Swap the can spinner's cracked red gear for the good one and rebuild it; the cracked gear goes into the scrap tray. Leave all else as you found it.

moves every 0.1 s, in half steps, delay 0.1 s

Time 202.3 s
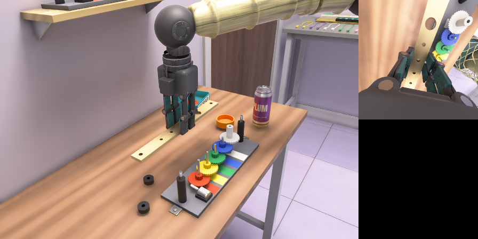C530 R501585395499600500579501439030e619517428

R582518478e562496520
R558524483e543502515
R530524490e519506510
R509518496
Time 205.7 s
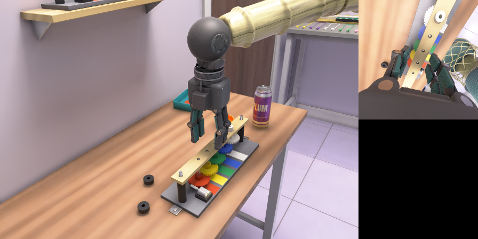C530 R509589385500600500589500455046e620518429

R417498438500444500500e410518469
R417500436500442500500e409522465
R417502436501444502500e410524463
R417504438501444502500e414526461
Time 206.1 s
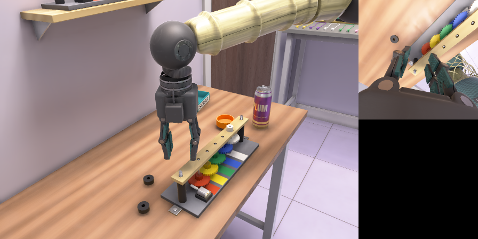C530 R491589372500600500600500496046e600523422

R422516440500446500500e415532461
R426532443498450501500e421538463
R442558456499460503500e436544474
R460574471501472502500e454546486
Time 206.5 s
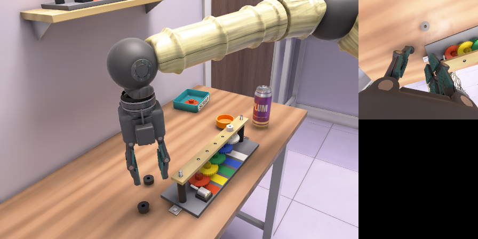C530 R476596360501600500595499532046e583531414

R480568487501486502500e473538498
R494550496
R500524500
R500508500
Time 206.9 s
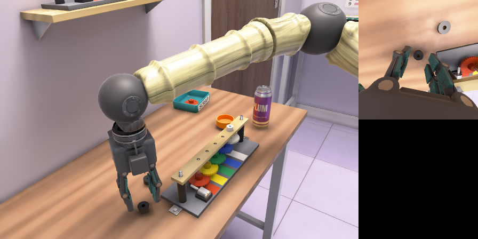C530 R473607358500600500592500538046e579537413

hold
hold
R503518501500500500496
R502536499
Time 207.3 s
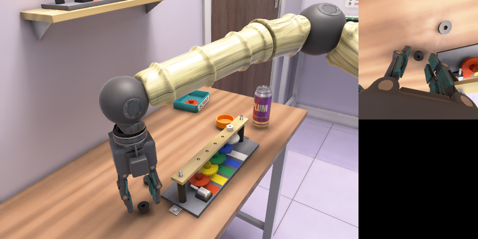C530 R473609358500600500592500538044e579537414

R502536499
R500524500e498516505
R500512500
hold
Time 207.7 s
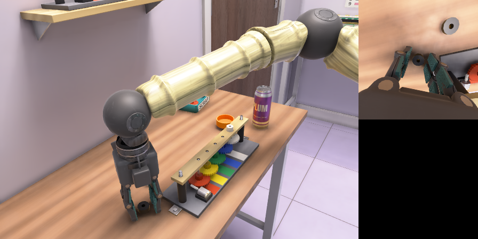C530 R473615358500600500592500538042e578540414

hold
R502500499500500500460
R500500500500500500460
R500500500500500500460
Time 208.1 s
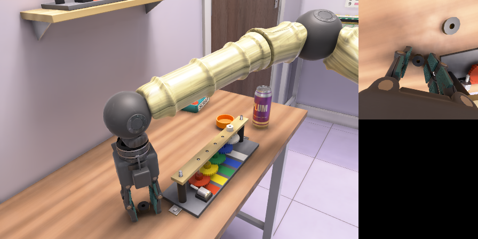C530 R473615358500600500592500538030e578540414

R500498500500500500470
hold
R500500500
hold
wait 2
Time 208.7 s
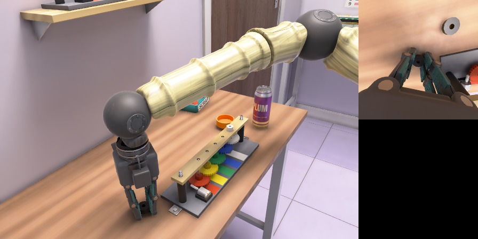C530 R473615358500600500592500538022e578540414

R500488500
R500470500500498500500
R502440499500496500500e509476496
R506414500500490500500e516466496
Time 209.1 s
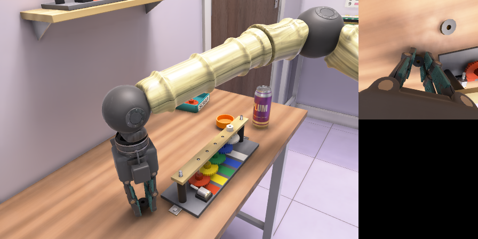C530 R473608358500600500592500540022e579537414

R516398502500472500500e521462498
R526398505500452500500e526470507
R535418507500430500500e531486518
R542446509500414500500e530502527
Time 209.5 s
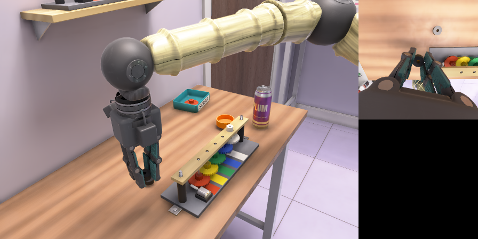C530 R478587359499600500573501568022e585531415

R547472509499406498500e529518534
R549490510501404497500e527526536
R548504511501404497500e528532538
R547508509499408498500e526536537
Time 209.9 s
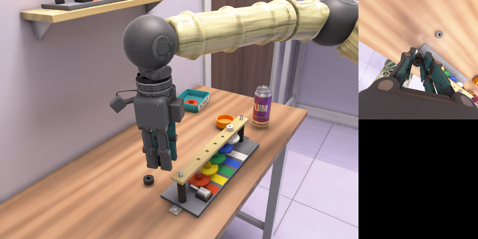C530 R489584361499600500510500599022e592536423

R539516506499422498500e521534530
R528522506500442500500e516528524
R514522503500468500500
R504514500
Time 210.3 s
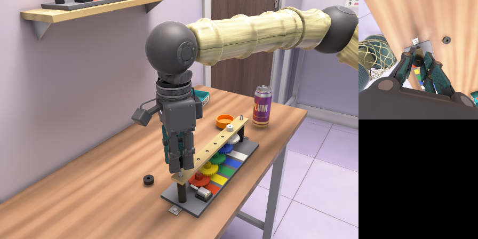C530 R495588363499600500467500594022e596542429

R499508498
hold
hold
hold
R502508499
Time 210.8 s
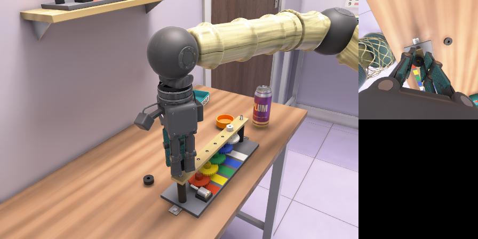C530 R495589363500600500466500594022e595542429

R502516499
R500518500
R500516500
R500518500
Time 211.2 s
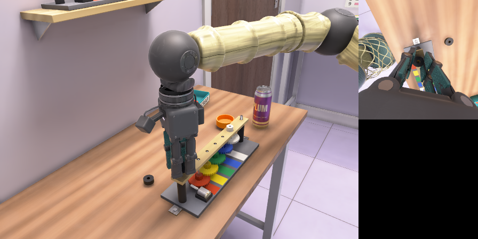C530 R495590363499600500466500594022e596542429

hold
hold
R498512501
R498508501
R497506499
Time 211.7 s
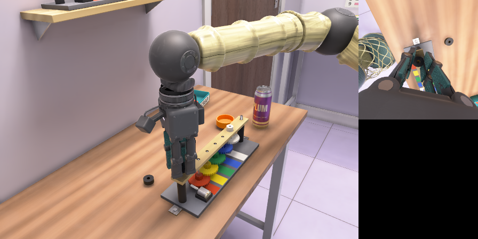C530 R495590363499600500466500594022e596542429

hold
hold
R501500497
hold
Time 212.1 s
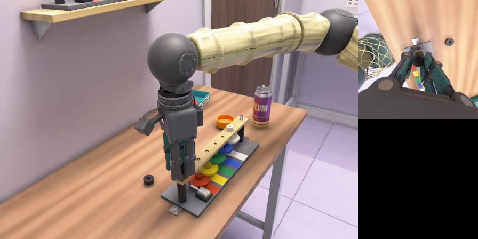C530 R495591362500600500466500594022e595543429

R503498497e498506501
R504498499
R504500500
hold
